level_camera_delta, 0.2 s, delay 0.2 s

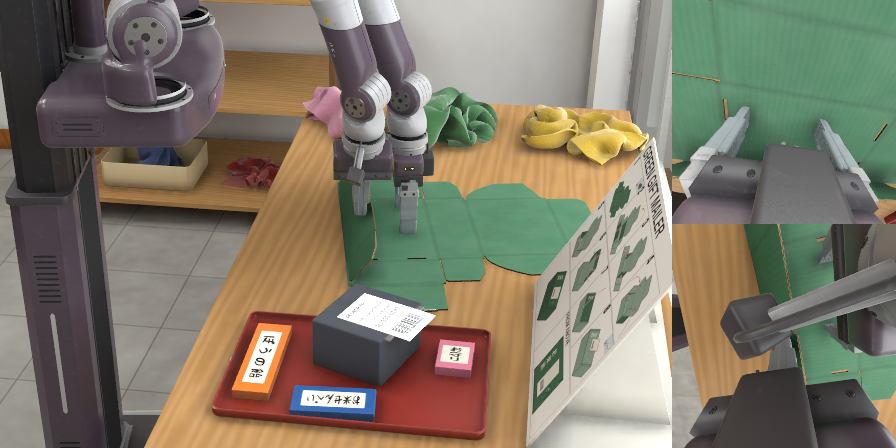R 40 833 1705, -2 97 25, 100 2 3, 0. L 121 881 1769, 1 100 0, 3 0 -100, 94. Base. Camera 896, 0 45 89, 100 0 0

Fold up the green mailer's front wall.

R507502500502501499501 L498508501500501500501 B500500500
